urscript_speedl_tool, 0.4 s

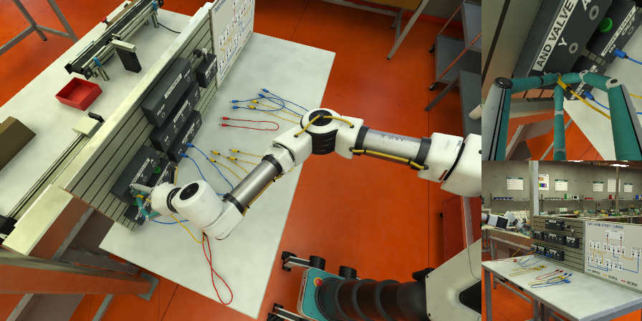R -286 677 257, -71 64 29, 59 77 -24, 9, tips 0 -13 199, 9 1 197, -11 1 197. Base. Camera 899, 2 87 49, 100 -2 0

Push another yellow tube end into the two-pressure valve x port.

speedl(in_tool([0.001, 0.012, 0.000, 1.04, -0.04, 0.00]), a=5)
rq_move(235)
set_thumb([0.000, -0.003, 0.000])
set_index([0.004, 0.003, -0.001])
set_middle([-0.006, 0.005, -0.001])
set_base([0.000, 0.000, 0.000])
